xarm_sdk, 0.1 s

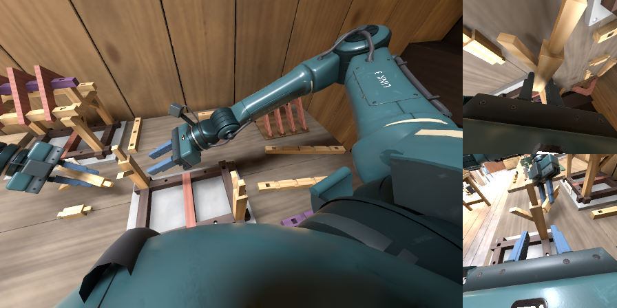R 414 8 133, 23 89 -40, 97 -25 1, 44. L 499 183 80, -15 -62 -77, 60 -68 42, 23. Base. Head -30 48. Camera 98 -39 443, 58 -33 -74, -50 -87 0
right.set_servo_cartesian([413.9, 8.2, 132.7, 179.2, -66.5, 76.5])
right.set_gripper_position(339)
left.set_servo_cartesian([498.7, 183.0, 80.1, 151.2, 28.4, 26.9])
left.set_gripper_position(179)
base.move(0.0, 0.0, 0.0)
head.move(-29.9, 48.0)

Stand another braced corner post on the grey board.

right.set_servo_cartesian([414.0, 8.2, 132.8, 179.4, -66.4, 76.4])
left.set_servo_cartesian([484.1, 177.8, 86.9, 146.3, 24.4, 17.7])
left.set_gripper_position(0)
base.move(-0.1, 0.1, 0.0)
